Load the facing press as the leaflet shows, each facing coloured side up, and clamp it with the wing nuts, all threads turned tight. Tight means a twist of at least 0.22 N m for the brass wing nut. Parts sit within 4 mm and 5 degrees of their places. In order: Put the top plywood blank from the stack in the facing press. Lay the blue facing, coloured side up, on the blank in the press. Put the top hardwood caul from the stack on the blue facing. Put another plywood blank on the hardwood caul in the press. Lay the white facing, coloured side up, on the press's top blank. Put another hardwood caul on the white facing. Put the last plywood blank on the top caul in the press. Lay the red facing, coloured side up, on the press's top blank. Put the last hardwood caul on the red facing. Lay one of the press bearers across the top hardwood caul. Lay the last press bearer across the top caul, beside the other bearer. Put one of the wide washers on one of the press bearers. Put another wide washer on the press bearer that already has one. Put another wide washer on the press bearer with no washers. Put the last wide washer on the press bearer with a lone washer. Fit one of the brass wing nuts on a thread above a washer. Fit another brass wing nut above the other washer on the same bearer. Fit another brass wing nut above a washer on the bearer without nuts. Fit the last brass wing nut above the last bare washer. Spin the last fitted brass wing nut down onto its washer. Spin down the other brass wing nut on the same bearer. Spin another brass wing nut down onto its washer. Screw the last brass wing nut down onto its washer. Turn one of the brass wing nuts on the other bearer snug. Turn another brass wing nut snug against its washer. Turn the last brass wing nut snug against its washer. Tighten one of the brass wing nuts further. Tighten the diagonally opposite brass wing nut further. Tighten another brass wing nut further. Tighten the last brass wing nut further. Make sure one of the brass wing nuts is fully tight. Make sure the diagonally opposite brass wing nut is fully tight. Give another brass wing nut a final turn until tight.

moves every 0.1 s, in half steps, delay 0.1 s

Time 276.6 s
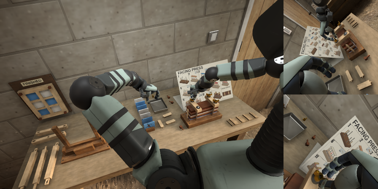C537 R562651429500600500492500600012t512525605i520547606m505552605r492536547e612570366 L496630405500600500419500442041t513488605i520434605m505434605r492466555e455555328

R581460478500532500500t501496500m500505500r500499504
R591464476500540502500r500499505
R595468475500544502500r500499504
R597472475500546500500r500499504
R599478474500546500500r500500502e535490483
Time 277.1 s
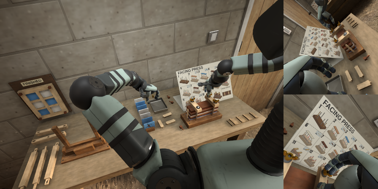C537 R582641424499600500521500598026t513520604i520559606m505559605r492534553e623562360 L495630405500600500419500442041t513488605i520434605m505434605r492466555e455555328

R595486475500538500500e537494483
R585496477500528500500e530486478
R562508483498518499500
R538516489500510500500
R517514494
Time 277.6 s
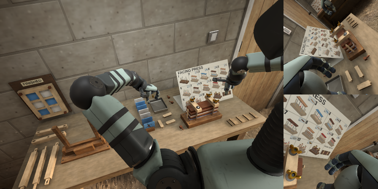C537 R605638419499600500550500587027t513520604i520559606m505559605r492534555e632559354 L496630405500600500419500442041t513488605i520434605m505434605r492466555e455555328

R505506497500500500500
hold
hold
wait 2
L503498497
hold
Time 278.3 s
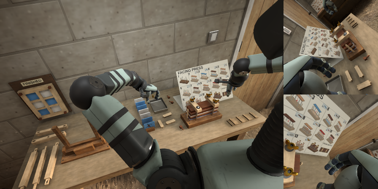C537 R607640418500600500551500586027t513520604i520559606m505559605r492534555e633560354 L496630405500600500419500442041t513488605i520434605m505434605r492466555e455555328

hold
L501498498
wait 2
B501500502
B502500508
B505501518
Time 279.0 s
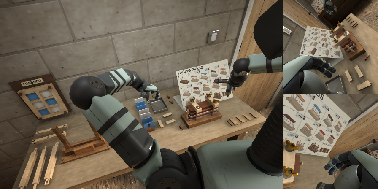C537 R606640418500600500551500586027t513520604i520559606m505559605r492534555e633560355 L495630404500600500419500442041t513488605i520434605m505434605r492466555e455554328

B508501528
B511501537
L498500500 B514501546
B516502554
B518503561
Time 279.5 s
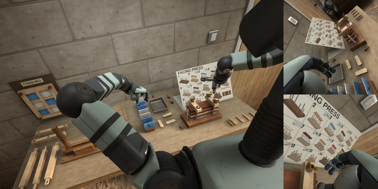C537 R587640429499600500539500592027t513520604i520559606m505559605r492534555e623560368 L479630401500600500427500432041t513488605i520434605m505434605r492466555e449554321

B520503567
B521503572
B522503577
B523504580
B524504582
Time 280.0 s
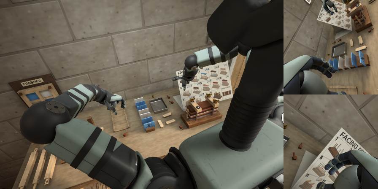C537 R544640443500600500514500599027t513520604i520559606m505559605r492534555e597560392 L447630388500600500447500415041t513488605i520434605m505434605r492466555e439554304

B525504583
B525503583
B524503582
B523504579
B522504576
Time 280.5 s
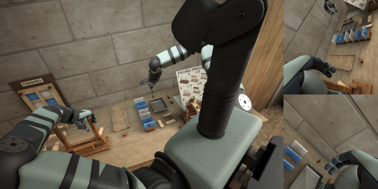C537 R492641445500600500484500599027t513520604i520559606m505559605r492534555e557560412 L416630363500600500475500403041t513488605i520434605m505434605r492466555e434554280

B520503571
B519503566
B518502559
B515502551
B512501543
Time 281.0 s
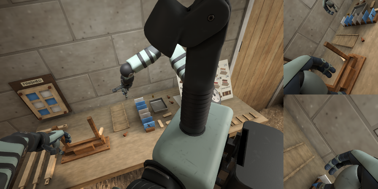C537 R451640435500600500460500592027t513520604i520559606m505559605r492534555e521559419 L397630336500600500500500400041t513488605i520434605m505434605r492466555e435554260

B510501535
B508501526
B505501516
B502500507
hold
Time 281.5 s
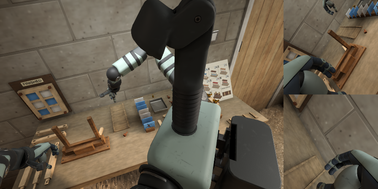C537 R435640427500600500451500587027t513520604i520559606m505559605r492534555e504559418 L391630324500600500510500400041t513488605i520434605m505434605r492466555e437554251

hold
hold
hold
hold
R513504509500502500500t500498500i500502499m500502500
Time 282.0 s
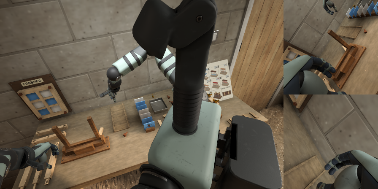C537 R435640428500600500451500587027t513520604i520559606m505559605r492534555e503560418 L391630324500600500510500400041t513488605i520434605m505434605r492466555e437554251

R526510524500506500500t500497500i500503499m500503500
R543518543502514501500i500503500
R557526556502520501500
R567532566502528501500
R573536573502536501500e521510518
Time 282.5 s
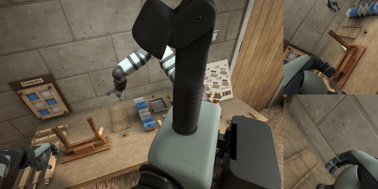C537 R444645437499600501461499592032t512517604i520563605m505562605r492534555e508561423 L391630324500600500510500400041t513488605i520434605m505434605r492466555e437554251

R576536574504542501500e511508510
R573534573506546501500e499506502
R571534571506550501500e491514506
R571534571506550501500e488520509
R571536571506550499500e483520504
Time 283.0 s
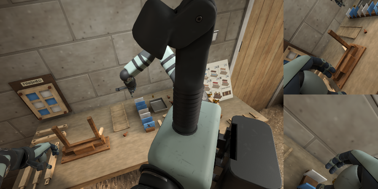C537 R463655457500600506502494600032t512517604i520563605m505562605r492534555e511564426 L391630324500600500510500400041t513488605i520434605m505434605r492466555e437554251

R570536569504552499500e481526505
R570536569506550499500e484536512
R570540569505548497500e486550520
R570544569503546497500e486556520
R570548569503544497500
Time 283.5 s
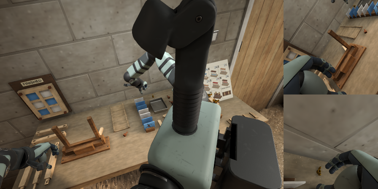C537 R482665477505599509545489588032t512517604i520563605m505562605r492534555e508572429 L391630324500600500510500400041t513488605i520434605m505434605r492466555e437554251

R568556568503538497500
R563562563504532499500
R551566547502522500500
R534564531502512500500
R518554514500506500500
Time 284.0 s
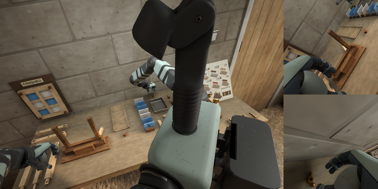C537 R497681493509599510568487572032t512517604i520563605m505562605r492534555e505589434 L391630325500600500510500400041t513488605i520434605m505434605r492466555e437555251

R507538502500502500500
R501518498
R499504496
hold
hold
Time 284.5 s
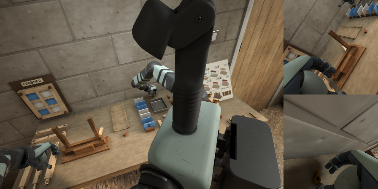C537 R498688494510599510569486571032t512517604i520563605m505562605r492534555e503597434 L391630325500600500510500400041t513488605i520434605m505434605r492466555e437555251

hold
hold
hold
R501498496
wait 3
R502490501495500505500
R505484505490498511500
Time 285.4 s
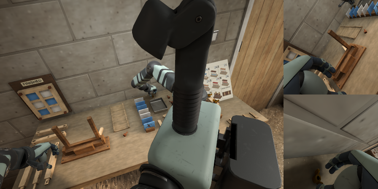C537 R498688494510599509569487571032t512517604i520563605m505562605r492534555e503597434 L391630325500600500510500400041t513488605i520434605m505434605r492466555e437555251

R507482504487496513500
R509488504487498513500
R505502503
R502514500
R500514498
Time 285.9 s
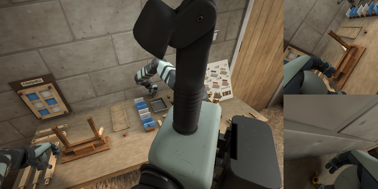C537 R499686495500600500569500572032t512517604i520563605m505562605r492534555e510593437 L392630325500600500510500400041t513488605i520434605m505434605r492466555e437555251

hold
hold
hold
hold
hold
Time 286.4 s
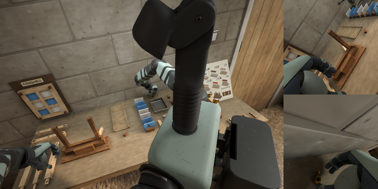C537 R499688495500600500569499572032t512517604i520563605m505562605r492534555e510594437 L391630325500600500510500400041t513488605i520434605m505434605r492466555e437554251

R501506498
R500516498499500502500
R500522498
R501524498
R501522498
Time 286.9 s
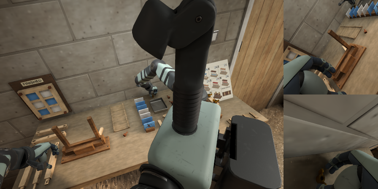C537 R499691495499600500569501572032t512517604i520563605m505562605r492534555e509596437 L391630325500600500510500400041t513488605i520434605m505434605r492466555e437555251

R501514498
R501506498
hold
hold
hold
Rt500504500i500497500m500497500
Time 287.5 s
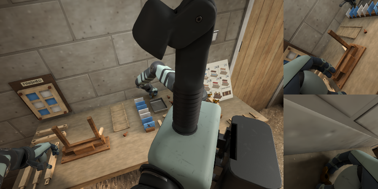C537 R499694495499600500569500572032t512517604i520563605m505562605r492534555e508599436 L391630325500600500510500400041t513488605i520434605m505434605r492466555e437555251

Rt500505500i500495500m500496500
Rm500496500
Rt500504500i500495500m500496500
Rt500504500i500495500m500496500
Ri500495500m500496500
Rt500503500i500494500m500496500
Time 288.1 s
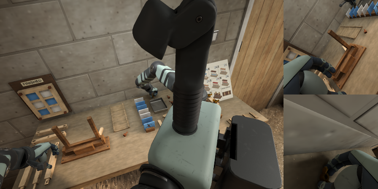C537 R499694495500600500569500572021t513523604i520558606m505556605r492534555e508599436 L391630325500600500510500400041t513488605i520434605m505434605r492466555e437555251

Rt500503500i500494499m500496500
Rt500504500i500494499m500496500
Ri500494500m500496500
Rt500504500i500497500m500496500
Rt500499500i500501500m500496500
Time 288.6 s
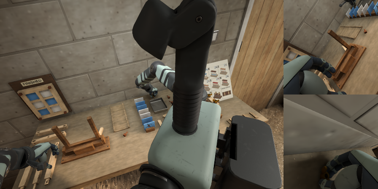C537 R499694495499600500569501572011t513527604i520551605m505550605r492534555e508599436 L391630325500600500510500400041t513488605i520434605m505434605r492466555e437555251

Rm500495500
Rt500505498i499496499m500499499
Rt501511497i499493498m500498498r500500498
Rt501517495i499491498m500497498
Rm500495497r500500497
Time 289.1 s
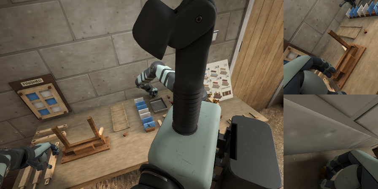C537 R499694495499600500569501572009t512527604i520550605m505547605r492534555e508599436 L391630325500600500510500400041t513488605i520434605m505434605r492466555e437555251

Rt502514495
Rt502513496i498491497r500500498
Rr500500498
hold
R500490498r500500498
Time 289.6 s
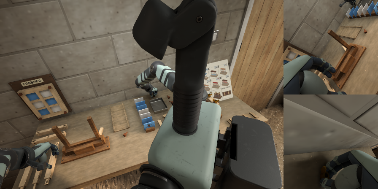C537 R499694495499600500569500572007t512529604i521550606m505548605r492534551e508599436 L391630325500600500510500400041t513488605i520434605m505434605r492466555e437555251

R500472498
R497450488502498500500r500501498
R491430469502494500500
R480416449502488500500
R471408431502482500500t503513495r500501499
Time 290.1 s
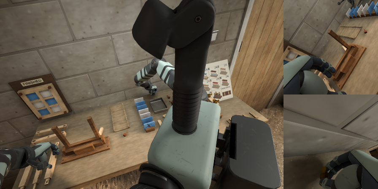C537 R497685492500600500568500574007t512529604i521550606m505548605r492535549e511590437 L391630325500600500510500400041t513488605i520434605m505434605r492466555e437554251

R464406420502478500500
R461406417502474500500
R461410415502472500500e503416462
R462412412502472500500e489408445
R465416414502476500500e481408430
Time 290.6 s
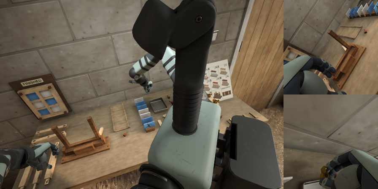C537 R488662472499600502551499586007t513529604i521550606m505548605r492536548e517568431 L391630325500600500510500400041t513488605i520434605m505434605r492466555e437554251

R468420417502480500500e488424435
R473430430500486500500
R479448447500492500500
R488470468500496500500e490476467
R495488487
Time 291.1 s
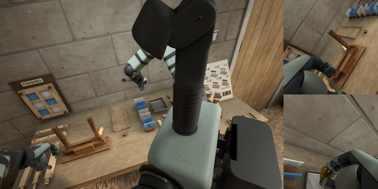C537 R479642453498600503537497593007t513529604i521550606m505548605r492536548e516550416 L391630324500600500510500400041t513488605i520434605m505434605r492466555e437554251

R500496498
hold
hold
hold
hold
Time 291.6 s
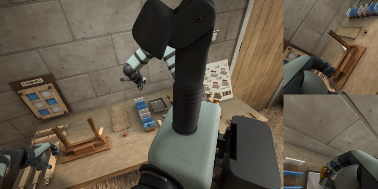C537 R479641451499600503536497593007t513529604i521550606m505548605r492536548e515548414 L391630325500600500510500400041t513488605i520434605m505434605r492466555e437554251

R502500500
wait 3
B498500497
B493501487
B485503472
R508498498 B477505457
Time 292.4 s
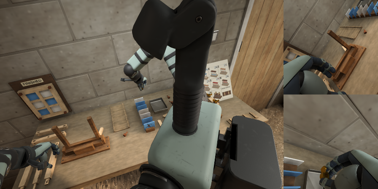C537 R481641452499600503537497593007t513529604i521550606m505548605r492536548e517548413 L392630326500600500508500400041t513488605i520434605m505434605r492466555e437554251

B471506446
B466507436
B462509430
B460509426
B460509425
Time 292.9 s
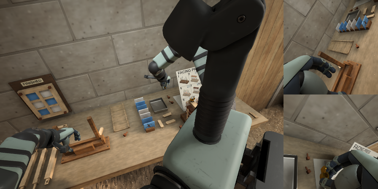C537 R523641448499600503555498583007t513529604i521550606m505548605r492536548e550548403 L410630343500600500488500401041t513488605i520434605m505434605r492466555e439554260

B462509427
B465509433
B469507443
B475505454
B482503467
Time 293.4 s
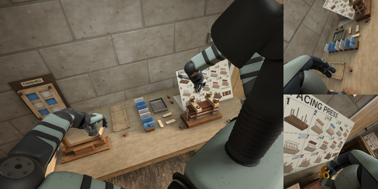C537 R571641431500600503575498567007t513529604i521550606m505548605r492536548e586548381 L436630359500600500463500407041t513488605i520434605m505434605r492466555e442554272

B490502481
hold
hold
hold
hold
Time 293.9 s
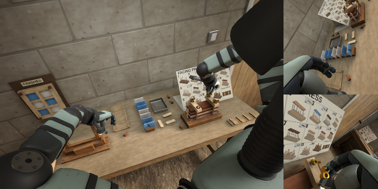C537 R582641425500600503579498562007t513529604i521550606m505548605r492536548e594548374 L442630361500600500457500410041t513488605i520434605m505434605r492466555e444555275

hold
hold
hold
hold
hold
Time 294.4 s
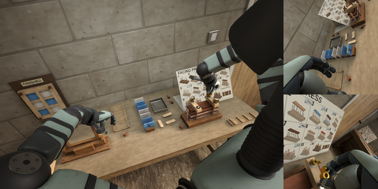C537 R583641425500600504579497562007t513529604i521550606m505548605r492536548e594548374 L442630361500600500457500410041t513488605i520434605m505434605r492466555e444554274

hold
R489500488500498500500
R474504477500494500500
R459508469500490500500
R452508464500486500500
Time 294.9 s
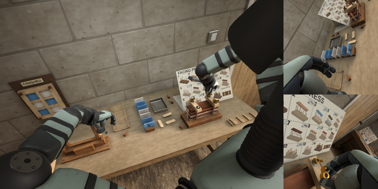C537 R580642423501600503578497563007t513529604i521550606m505548605r492536548e592548374 L442630361500600500457500410041t513488605i520434605m505434605r492466555e444554274

R450510465500484500500
R453516466500486500500t502512496i498490496r500501499
R462524470500488500500
R470532476500492500500
R482534486
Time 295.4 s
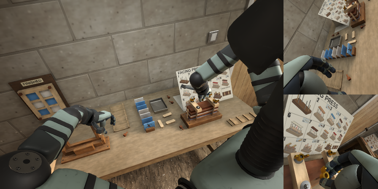C537 R567646414501600504569497572007t513529604i521549605m505548604r492537547e583548373 L442630361500600500457500410041t513488605i520434605m505434605r492466555e444554274

R495532495499498502500
R502520500
hold
R503500497
hold
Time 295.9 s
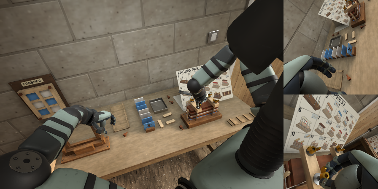C537 R565652413500600503568498574007t513529604i521549605m505547604r492537547e579551376 L442630361500600500457500410041t513488605i520434605m505434605r492466555e444554274

hold
R500498498
R500500498
R500504500
R502508500
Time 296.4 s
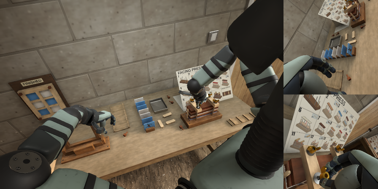C537 R565652412500600503568498574007t513529604i521549605m505547604r492537547e579551376 L442630361500600500457500410041t513488605i520434605m505434605r492466555e444555274

R504508499
R506506499
R504508499
R501508498
hold
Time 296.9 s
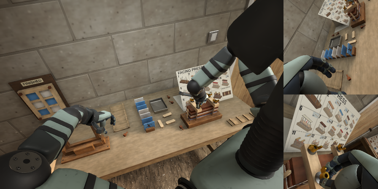C537 R565655413500600503568498574007t513529604i521549605m505547604r492537547e578552377 L442630361500600500457500410041t513488605i520434605m505434605r492466555e444554274

hold
hold
R501504498
R501506498500506500500t503513496m499495498
R500506498500544500500
R499502496500584500500e446526505
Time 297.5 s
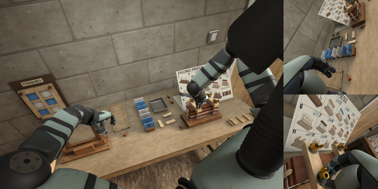C537 R565656413500600503569498572007t513529604i521549605m505548604r492537547e577553378 L442630361500600500457500410041t513488605i520434605m505434605r492466555e444554274

R499502496500604500500e440532506
R499502496500608500500e446534507
R501502496500608502500e452536507
R501504496500608502500e464542513
R501502496499608502500e478544520
